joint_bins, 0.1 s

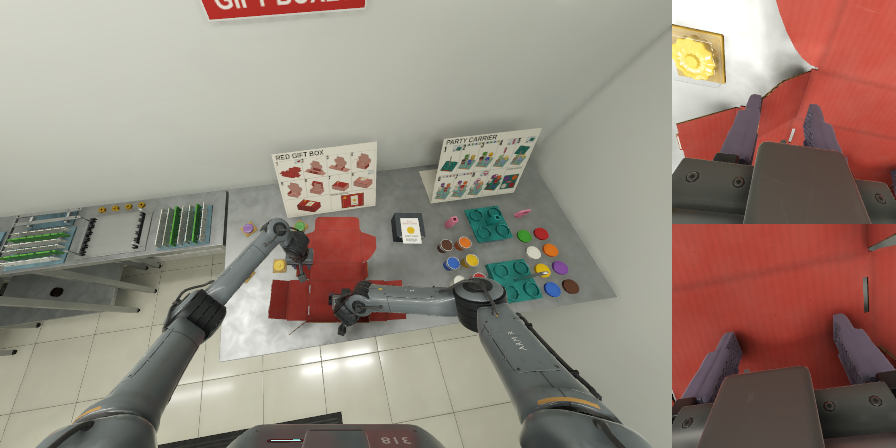R joints 43 17 -107 84 -35 -56 137, 323 -32 879, 31 0 -95, 0 -100 0, 93. L joints 32 15 -48 61 -76 -55 111, 436 137 927, -7 4 -100, 2 -100 -4, 44. Torso joints 697. Base. Head 0 66. Camera 220 1 1807, 41 0 -91, 0 -100 0

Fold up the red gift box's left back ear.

129 129 131 131 124 126 129 255 127 134 133 140 119 127 136 25 128 128 128 128 128 128
